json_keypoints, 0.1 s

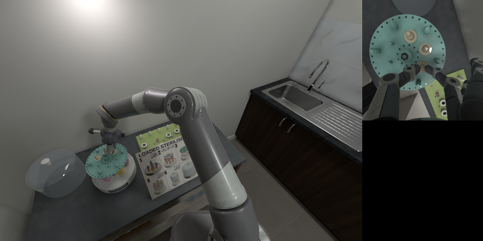R 504 532 214, -1 26 -97, 100 4 0, 9, tips 0 -17 176, 30 115 164, 0 15 178, -30 119 162. Base. Camera 22 155 905, 71 -1 -70, -2 -100 0
{"arm": {"points": [505.6, 501.1, 330.4, 490.2, 531.3, 214.5, 518.7, 532.4, 214.5], "thumb": [0.0, -17.3, 175.6], "index": [30.3, 115.5, 164.0], "middle": [0.0, 14.5, 178.2], "ring": [-30.3, 118.8, 162.3]}, "base": [0.0, 0.0, 0.000]}

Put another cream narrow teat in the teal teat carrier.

{"arm": {"points": [505.5, 500.4, 330.0, 494.6, 530.8, 214.1, 514.6, 531.4, 214.1], "thumb": [0.0, -15.9, 175.4], "middle": [0.0, 10.6, 176.3], "ring": [-30.3, 118.7, 162.4]}, "base": [0.2, 0.0, 0.000]}
